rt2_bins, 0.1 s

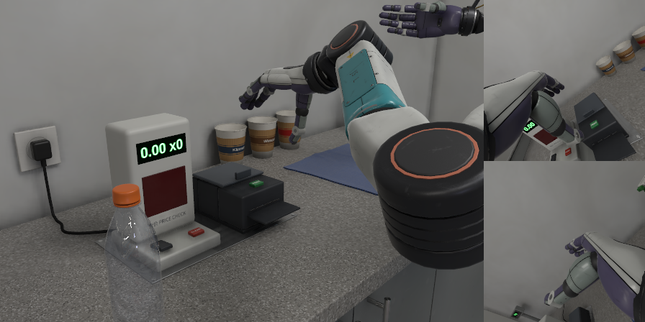R 535 -159 1323, 39 91 15, 92 -38 -7, 93, tips 15 -10 122, 21 103 119, 4 105 123, -13 105 119, -28 101 98. L 541 264 1135, 45 0 -89, -89 1 -45, 93, tips 15 7 122, 21 -100 120, 4 -102 123, -12 -102 120, -28 -98 100. Camera -5 857 1317, 69 -65 -31, -69 -73 -2

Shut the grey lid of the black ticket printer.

0 128 128 128 128 128 128 0 128 128 128 128 128 128 128 128 128 128 128 128 128 128 128 127 128 129 128 128 128 0 128 128 128 128 128 128 128 128 128 128 128 128 128 128 128
